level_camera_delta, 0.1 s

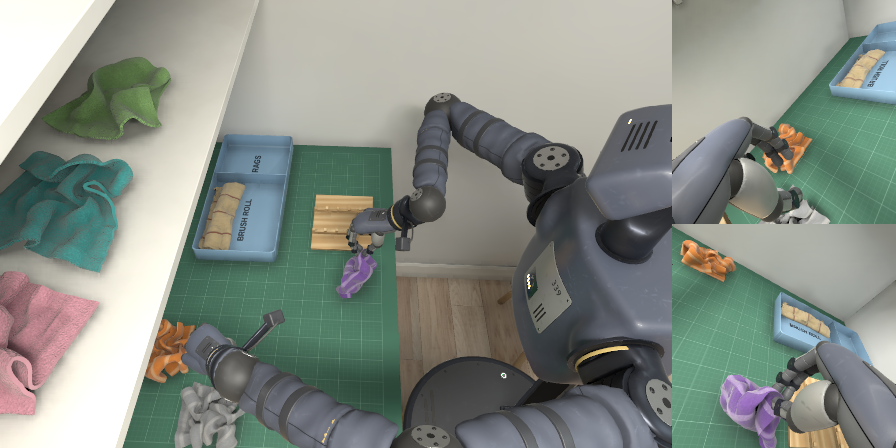R 64 905 652, -10 99 -3, -93 -8 36, 0, tips 15 40 123, 23 55 124, 6 56 125, -10 43 56, -22 42 51. L -216 859 387, 1 97 25, 81 14 -56, 33, tips 15 -23 125, 24 -71 125, 6 -71 125, -10 -41 66, -22 -39 60. Base. Camera 1840, 0 78 63, 100 0 0

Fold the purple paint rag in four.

R484483491495487502499t500506498i499497499m500497499r500500500l500500500 L516502499507499497502t500500500i500499500m500499500r500500500l501500499 B500500500
